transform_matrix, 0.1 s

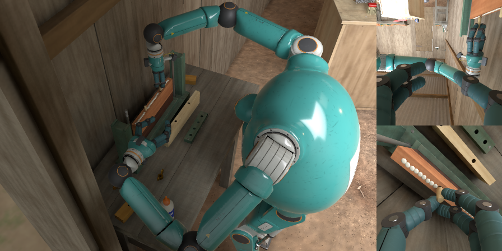R 551 -80 214, -1 2 -100, -70 72 2, 0, tips 0 -8 145, 12 11 146, -12 2 144. L 410 163 287, -2 -100 -2, 100 -2 2, 38, tips 0 29 146, 12 -27 147, -12 -27 147. Base. Camera -11 824 1162, 28 -60 -75, -91 -42 0
right matrix: -0.716 -0.698 -0.008 0.551 -0.698 0.716 0.016 -0.080 -0.005 0.017 -1.000 0.214; gripper: 0.000; thumb: 0.000 -0.008 0.145; index: 0.012 0.011 0.146; middle: -0.012 0.002 0.144
left matrix: 0.018 1.000 -0.020 0.410 0.018 -0.020 -1.000 0.163 -1.000 0.018 -0.018 0.287; gripper: 0.038; thumb: 0.000 0.029 0.146; index: 0.012 -0.027 0.147; middle: -0.012 -0.027 0.147
base: 0.000 0.000 0.000

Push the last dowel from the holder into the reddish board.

right matrix: -0.715 -0.699 -0.008 0.552 -0.699 0.715 0.016 -0.080 -0.006 0.017 -1.000 0.210; thumb: 0.000 -0.001 0.143; index: 0.012 -0.002 0.141; middle: -0.012 0.001 0.143
left index: 0.012 -0.028 0.147; middle: -0.012 -0.028 0.147
